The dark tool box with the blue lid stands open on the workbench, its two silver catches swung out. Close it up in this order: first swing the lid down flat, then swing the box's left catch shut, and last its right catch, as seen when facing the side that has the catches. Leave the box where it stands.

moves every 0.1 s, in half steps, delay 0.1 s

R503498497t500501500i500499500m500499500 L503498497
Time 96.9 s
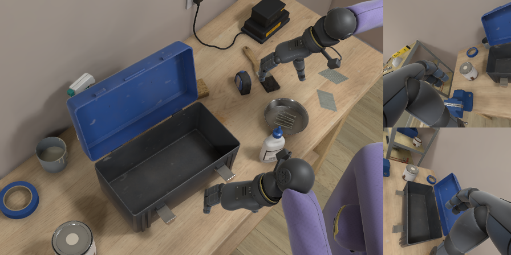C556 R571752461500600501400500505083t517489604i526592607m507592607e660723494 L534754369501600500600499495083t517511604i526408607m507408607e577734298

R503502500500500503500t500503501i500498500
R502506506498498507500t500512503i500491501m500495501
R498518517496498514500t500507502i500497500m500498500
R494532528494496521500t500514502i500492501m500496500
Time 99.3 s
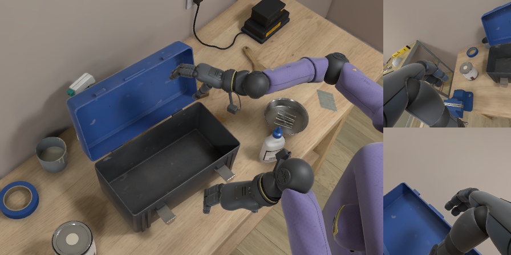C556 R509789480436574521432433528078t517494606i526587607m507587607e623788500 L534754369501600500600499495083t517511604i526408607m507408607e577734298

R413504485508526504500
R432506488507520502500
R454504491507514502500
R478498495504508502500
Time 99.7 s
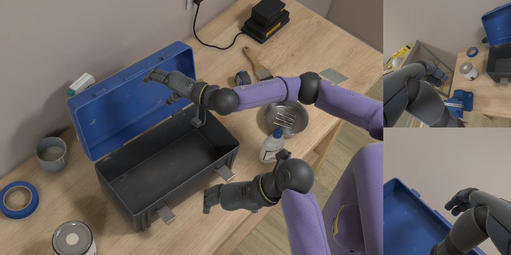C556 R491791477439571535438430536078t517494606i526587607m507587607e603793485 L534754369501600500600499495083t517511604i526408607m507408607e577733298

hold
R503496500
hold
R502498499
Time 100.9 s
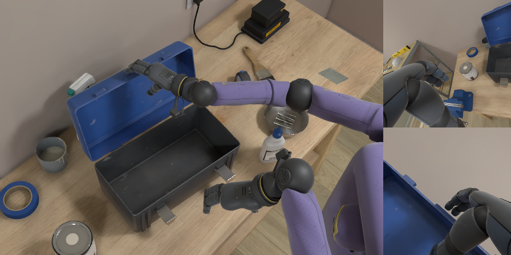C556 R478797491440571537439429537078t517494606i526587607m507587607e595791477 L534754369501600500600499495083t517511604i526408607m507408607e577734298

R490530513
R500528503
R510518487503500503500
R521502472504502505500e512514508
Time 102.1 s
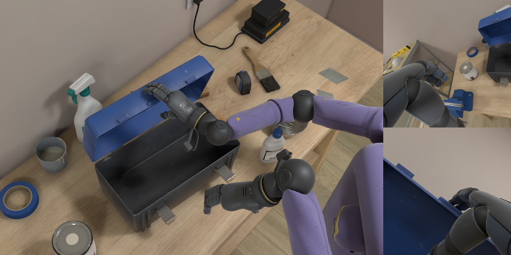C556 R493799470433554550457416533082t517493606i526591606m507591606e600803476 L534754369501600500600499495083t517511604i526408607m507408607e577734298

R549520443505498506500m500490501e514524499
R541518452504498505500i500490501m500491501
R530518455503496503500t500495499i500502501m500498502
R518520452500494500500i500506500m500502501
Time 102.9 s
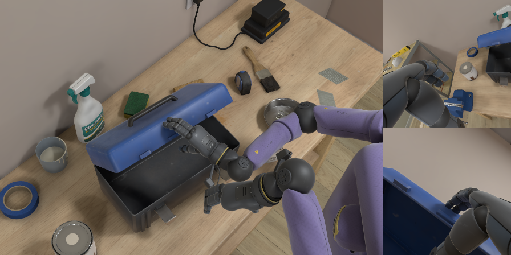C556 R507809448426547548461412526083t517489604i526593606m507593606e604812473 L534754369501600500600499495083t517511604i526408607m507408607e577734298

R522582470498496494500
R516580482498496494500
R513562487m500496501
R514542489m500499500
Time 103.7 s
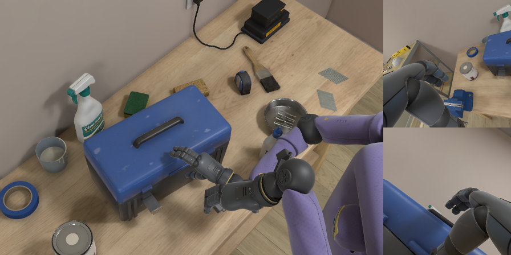C556 R512831441425550544457413526083t517489604i526592607m507592607e609821468 L534754369501600500600499495083t517511604i526408607m507408607e577733298

hold
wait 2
R504494499
R506494498
hold
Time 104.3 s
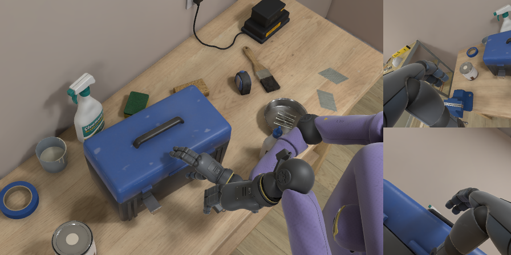C556 R512830440426550544457413526083t517489604i526592607m507592607e609821468 L534754369501600500600499495083t517511604i526408607m507408607e577734298

hold
R494506502
R485518504
R478528505
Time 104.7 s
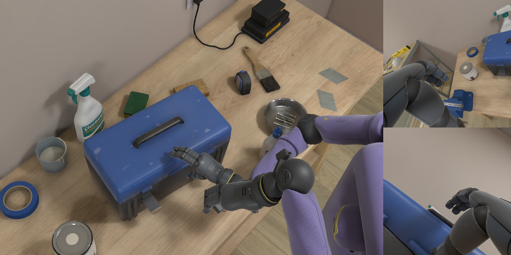C556 R512831441426550545457413526083t517489604i526592607m507592607e609821468 L534754369501600500600499495083t517511604i526408607m507408607e577734298

R477534506
R484528503e487498484
R495518497
R502510493
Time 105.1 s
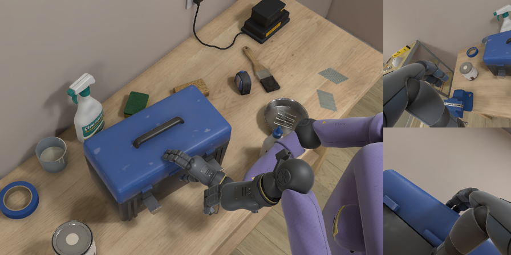C556 R507838442426550545458413526083t517489604i526593606m507593606e607822464 L534754369501600500600499495083t517511604i526408607m507408607e577734298

R508508488
R512504483i500496501m500496501
R517502476
R520502474i500494501m500494501
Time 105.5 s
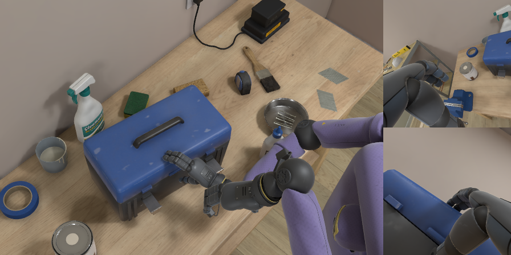C556 R507839441425549545458413526083t517489604i526596605m507596605e607822463 L534754369501600500600499495083t517511604i526408607m507408607e577734298

R520502474i500493501m500493501
R517502476i500492502m500492502
R515504480
R510504487i500496501m500492502
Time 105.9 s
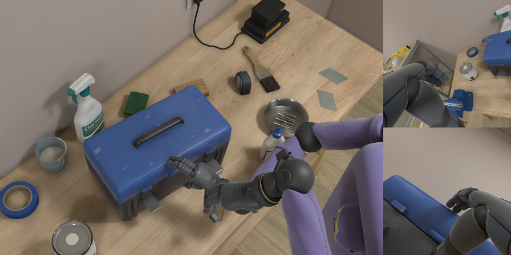C556 R510839437425549545458413526083t517489604i526594606m507595606e608823462 L534754369501600500600499495083t517511604i526408607m507408607e577733298

Ri500497501
hold
Ri500501500
R503498497
R506500488
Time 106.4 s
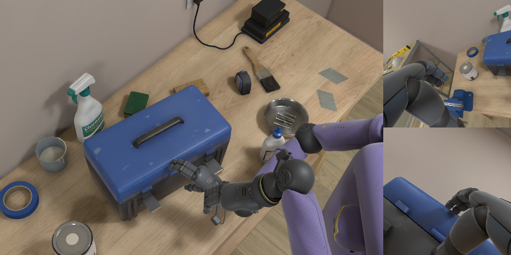C556 R511839435425550545458413526083t517489604i526591607m507591607e608824461 L534754369501600500600499495083t517511604i526408607m507408607e577734298

R507502477501496502500
R502512465505488506500m500498501
R497522461508478509500m500501500
R493530462510472512500m500502499
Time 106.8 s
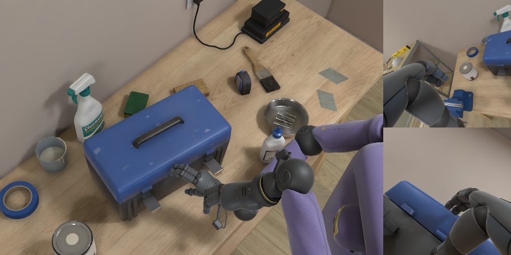C556 R511841431423548542458412523083t517489604i526590607m507590607e608825460 L534754369501600500600499495083t517511604i526408607m507408607e577733298

R486534467513470516500
R474538464514468514500
R463538463513470513500
R452532466508480509500
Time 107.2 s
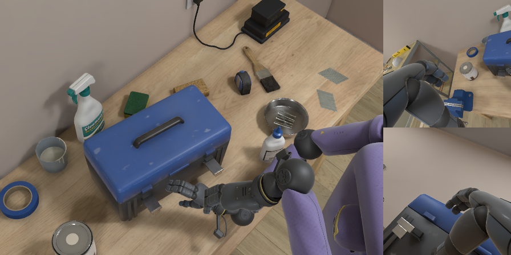C556 R507848422411536528464407506083t517489604i526592606m507592606e606825456 L534754369501600500600499495083t517511604i526408607m507408607e577733298

R445520470504490505500
R451510478501496502500
R465504485500498500500
R482502494
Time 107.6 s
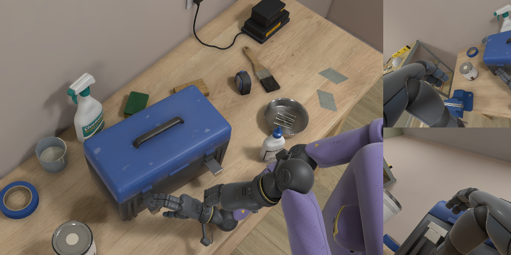C556 R496854416407531520468405499083t517489604i526592606m507592606e599823441 L534754369501600500600499495083t517511604i526408607m507408607e577733298

hold
hold
hold
hold
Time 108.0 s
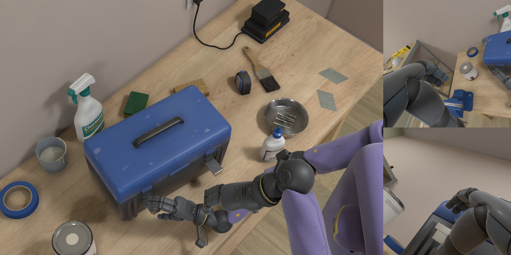C556 R493855415407531519468405499083t517489604i526592606m507592606e597822436 L534754369501600500600499495083t517511604i526408607m507408607e577733298

hold
R504496502
hold
hold
hold
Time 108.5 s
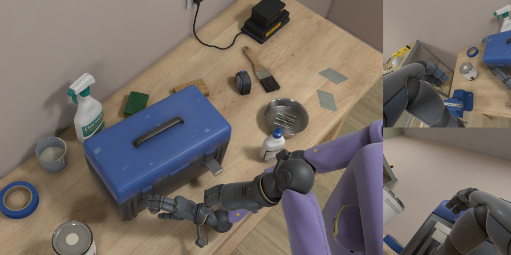C556 R493855415407531520468405499083t517489604i526592606m507592606e597822436 L534754369501600500600499495083t517511604i526408607m507408607e577733298

R493496501
R483492504
R478478505501500502500
R483466504
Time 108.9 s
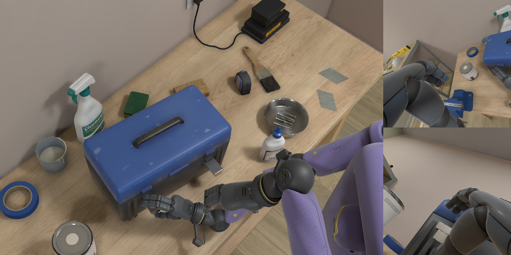C556 R491854416407531520468405499083t517489604i526592606m507592606e596821433 L534754369501600500600499495083t517511604i526408607m507408607e577733298

R493454501
R500442500
R499440506497506497500t499502501
R496446514494512492500e495486535
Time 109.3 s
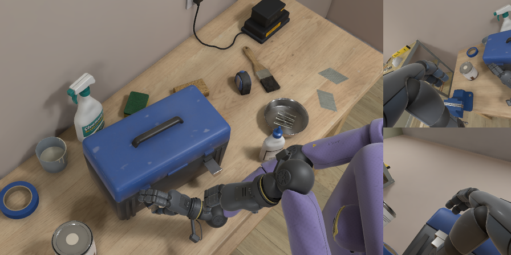C556 R489845416407531520468405499083t518488604i526592606m507592606e595819439 L534754369501600500600499495083t517511604i526408607m507408607e577733298

R492456519491520489500
R489464522490524488500
R488474520489526486500
R488478523489526486500
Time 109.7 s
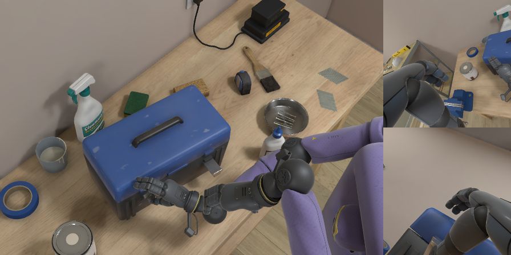C556 R486837420414541531461409511083t517489604i526592606m507592606e594817444 L534754369501600500600499495083t517511604i526408607m507408607e577733298

R489484524490524485500
R488486523492520486500
R492490519492516491500
R497492513496510495500t500503501i500499500
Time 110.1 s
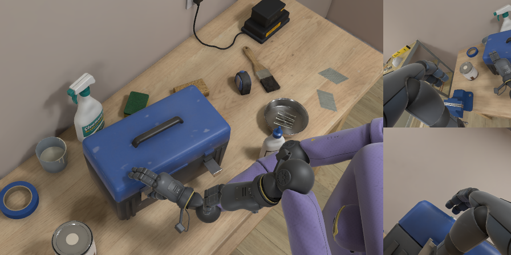C556 R483835425425552541454414525083t517488604i526592606m507592606e591815440 L534754369501600500600499495083t517511604i526408607m507408607e577733298

R504494505499504498500t499508503i500496501m500498501
R512494498t499510503i500495501m500497501
R513494494
R511494494t499508502i500496500m500498500
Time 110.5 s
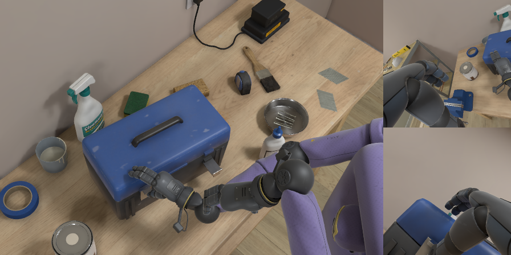C556 R484834426427554543454416527082t518492605i526589607m507589607e591814439 L534754369501600500600499495083t517511604i526408607m507408607e577733298

R507496497t499508502i500495500m500498500
R506496498t499508502i500495500m500498500
Rt499509501i500494500m500498500
Rt499510501i500494500m500498500
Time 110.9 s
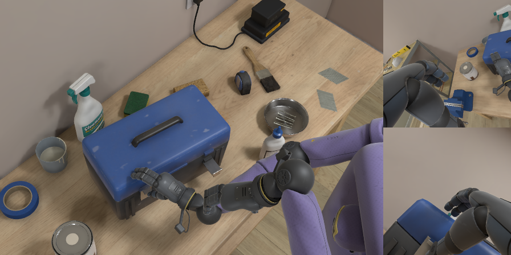C556 R485834425427553543454415527074t518496606i526585607m507585607e592815439 L534754369501600500600499495083t517511604i526408607m507408607e577733298

Rt499511501i500494500m500498500
Rt499512501i500493500m500498500
Rt499513501i500493500m500498500
Rt499514500i500492500m500498500
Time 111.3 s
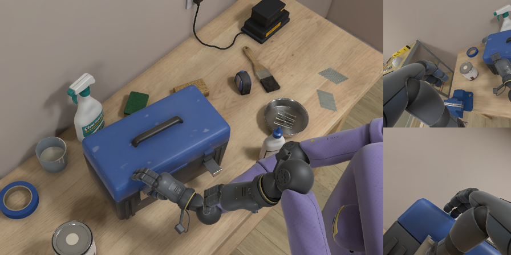C556 R485835425427553543454415527065t518500607i526580607m507580607e592815439 L534754369501600500600499495083t517511604i526408607m507408607e577733298

Rt499516500i500492500m500498500
Rt499517499i500491499m500497499
Ri500490499
Rt499518500m500496500
Rt500519500i500490500
Rt500520499i500489499
Rt500521499i500488499m500496500
Rt500522499i500487499
R505492496t500523499m500495500
R509492492t500524499i500486499
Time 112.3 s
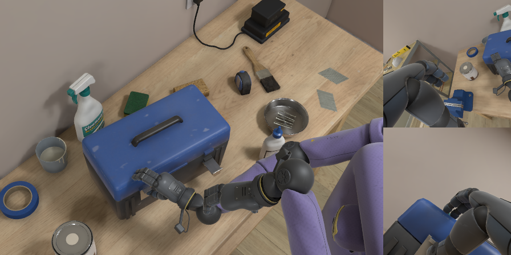C556 R485835425427553543455415527061t518502606i526579607m507579607e592815439 L534754369501600500600499495083t517511604i526408607m507408607e577733298

R516492485t500525499i500485499m500494500
R521492478499498498500t500526499i500484499
R521492475499496498500t501527498i500484498m500493500
R521494478
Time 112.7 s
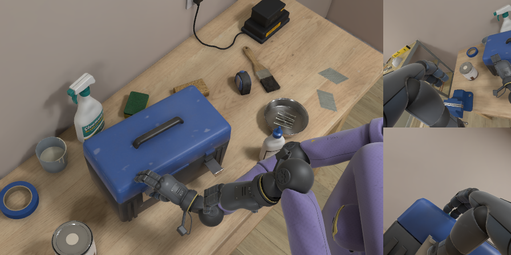C556 R487834423426552543455415527060t517503606i526578607m507578607e593816439 L534754369501600500600499495083t517511604i526408607m507408607e577733298

R517494483499498498500
R511494488
hold
hold
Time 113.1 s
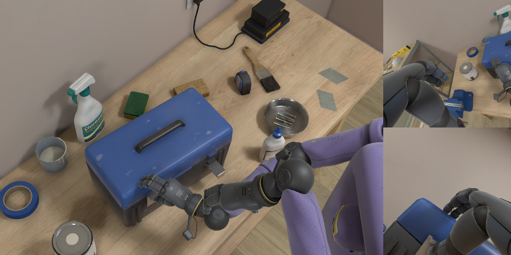C556 R489835420426552541454415526060t517503606i526578607m507578607e594818440 L534754369501600500600499495083t517511604i526408607m507408607e577733298

hold
R509494495506500511500t501514500i500492500m500497500
R513496494513500523500t501500500i500501500m500501500
R517498492517500527500t500497500i500503500m500503500
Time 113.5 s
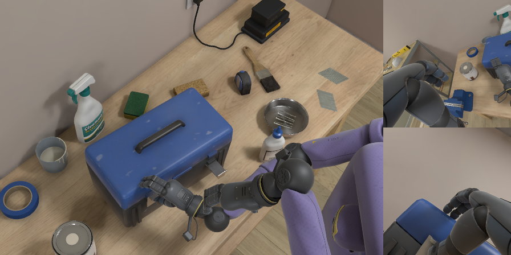C556 R490835420423547543459412523059t517503606i526577607m507577607e594818440 L534754369501600500600499495083t517511604i526408607m507408607e577733298

R517496492517500530500t500496500i500506500m500506500
R518498488517500530500t500491499i500512500m500512500
R521500485517500527500t500489498i500511500m500511500
R525500477511500517500t500492498
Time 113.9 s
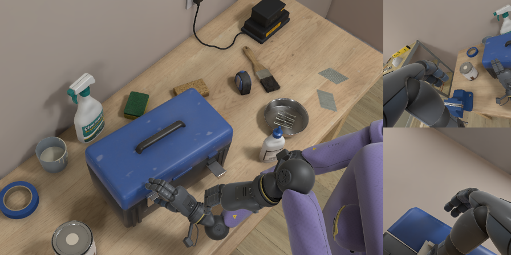C556 R493834417415522547480403511076t517494606i526586607m507586607e594819434 L534754369501600500600499495083t517511604i526408607m507408607e577733298

R527498473t500497499
R527496470
R526496474
R517496483
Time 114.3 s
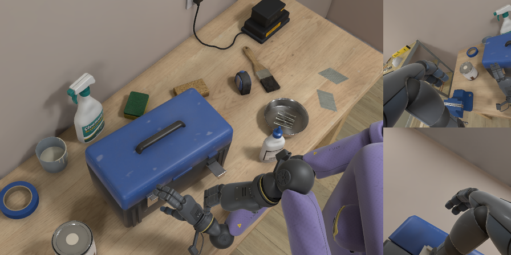C556 R498834411414517548485401508083t517489604i526591607m507591607e595820431 L534754369501600500600499495083t517511604i526408607m507408607e577733298

hold
hold
hold
hold
R512500506500502500500
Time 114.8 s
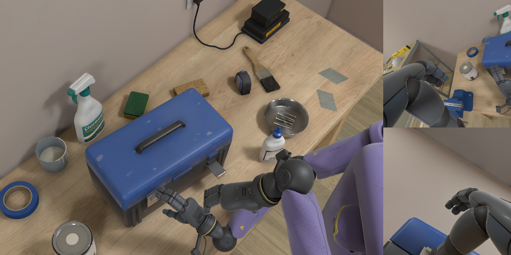C556 R499834410414517548485401508083t517489604i526591607m507591607e596821431 L534754369501600500600499495083t517511604i526408607m507408607e577733298

R524504514499504498500
R543512527500506497500e517516543
R560520542499508496500
R571528550499510493500
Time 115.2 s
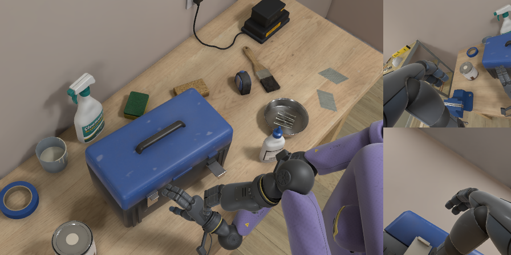C556 R505836414416518551484402508083t517489604i526591607m507591607e598823436 L534754369501600500600499495083t517511604i526408607m507408607e577734298

R578528555499510493500
R579528557501510494500
R582528557501512494500
R581528556501512494500
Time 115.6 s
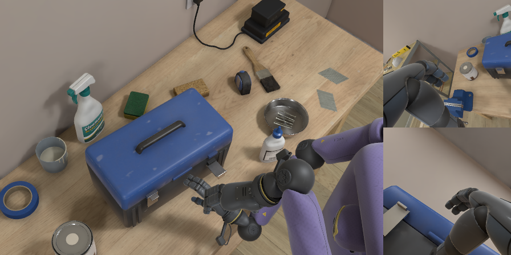C556 R522843426421523556479403510083t517489604i526591607m507591607e608829451 L534754369501600500600499495083t517511604i526408607m507408607e577734298

R579528557499512493500e546508550
R573530559499510496500
R565530561499508496500
R543528560
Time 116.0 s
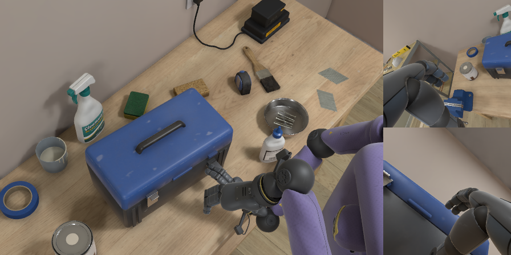C556 R538850439426527562476404512083t517489604i526591607m507591607e619831462 L534754369501600500600499495083t517511604i526408607m507408607e577734298

R521520558
R497502541500502500500
R484478521
R488456504
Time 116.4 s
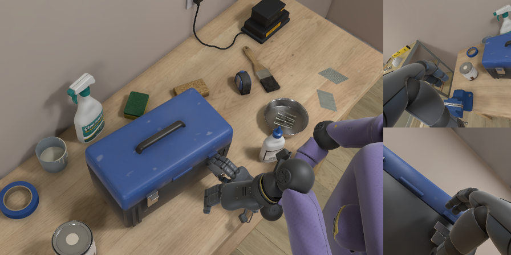C556 R541852450428528563475404513083t517489604i526591607m507591607e625830469 L534754369501600500600499495083t517511604i526408607m507408607e577734298

R497440500
R495438507496500498500e491476528
R490444516489500493500
R488454523486502489500
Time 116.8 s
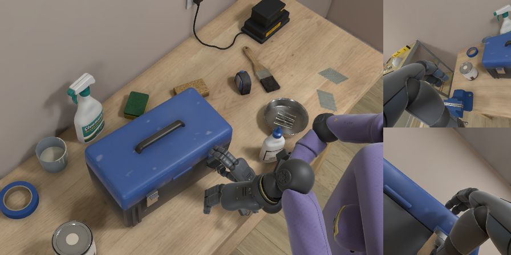C556 R539841451428530563473405515083t517488604i526591607m507591607e624827474 L534754369501600500600499495083t517511604i526408607m507408607e577734298

R486464527483502488500t500502501
R487474528483500488500
R486480527484500490500t500503501
R488486523487500493500
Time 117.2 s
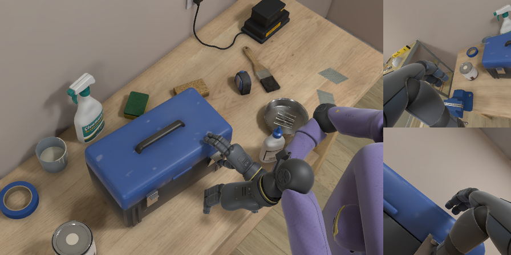C556 R536835457432544559465410527083t517489604i526591607m507591607e624822480 L534754369501600500600499495083t517511604i526408607m507408607e577734298

R493490516491500495500t500501500
R499492506t500508502i500495500m500498500
R508494494t500517504i500489501m500495501
R511494488500500500500t500526504i500483501m500492501
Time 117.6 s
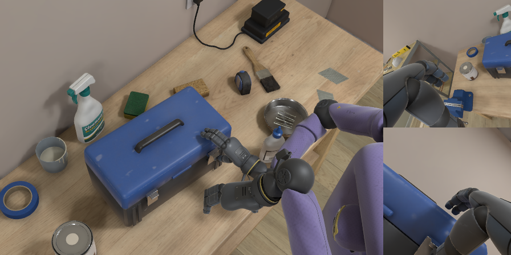C556 R534834459434550556462413532083t517489604i526590607m507590607e624820482 L534754369501600500600499495083t517511604i526408607m507408607e577734298

R510494490t500517503i500490501m500497500
Rt500516502i500490499m500496499
Rt500515501i500490499m500496499
R505492496t500517501i500489499
Rt500519501m500497500
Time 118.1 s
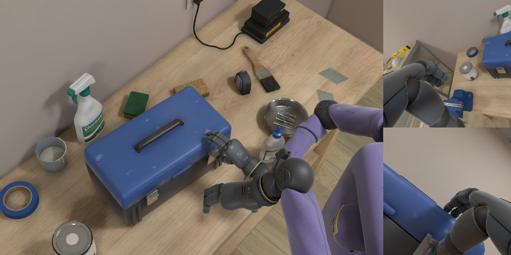C556 R535835458434550556462413532066t517499607i526581607m507581607e625821481 L534754370501600500600499495083t517511604i526408607m507408607e577734298

Rt500519501i500489500m500496500
Rt500520500i500488499
Rt500521500
Rt500522500i500487499m500495500
Rt500522500i500486499
Rt500523500i500485499m500494500
R505494496500500500500t500524500i500484499
R505494496503500503500t500525499i500483499m500493500
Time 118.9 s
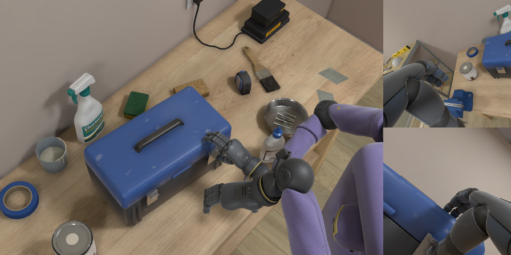C556 R535835458434549556462413532063t518501607i526580607m507580607e625821481 L534754369501600500600499495083t517511604i526408607m507408607e577734298

R505494496505500503500
R505494496507500505500
R503494495505500503500t500527497i500482497m500492499
Rm500492499
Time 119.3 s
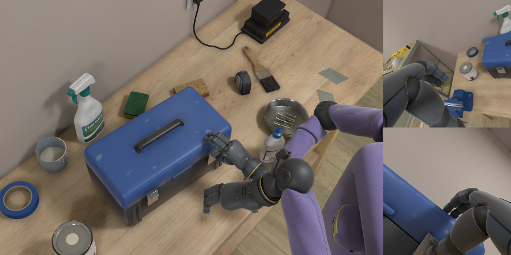C556 R536835458432545558465411529060t518503607i526579607m507579607e625821481 L534754369501600500600499495083t517511604i526408607m507408607e577734298

R503492497t500528497i500482497m500492499
Rt500529496i500482497m500492499
Rm500491499
R506494495505500506500t500515500i500491499m500496500
R511494491514500517500t500500501i500501500m500501500e494504492
